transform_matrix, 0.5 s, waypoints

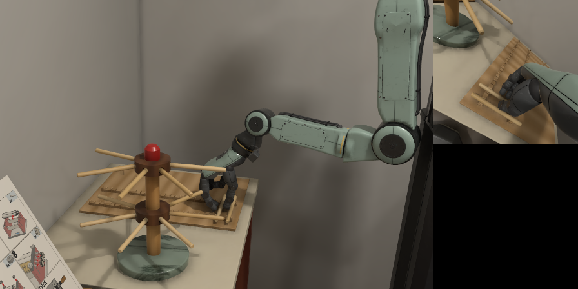R 437 -60 33, -11 0 -99, 99 0 -11, 15, tips 20 39 149, 31 73 150, 8 73 150, -14 48 80. Camera 246 1213 712, 15 -92 -36, -98 -17 3
matrix: -0.005 0.994 -0.111 0.437 1.000 0.005 -0.001 -0.060 -0.001 -0.111 -0.994 0.033; gripper: 0.015; thumb: 0.020 0.039 0.149; index: 0.031 0.073 0.150; middle: 0.008 0.073 0.150; ring: -0.014 0.048 0.080

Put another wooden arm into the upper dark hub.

matrix: -0.006 0.995 -0.104 0.438 1.000 0.007 0.007 -0.060 0.008 -0.104 -0.995 0.029; gripper: 0.014; thumb: 0.019 0.039 0.149; index: 0.031 0.073 0.151; middle: 0.009 0.073 0.149; ring: -0.013 0.048 0.080
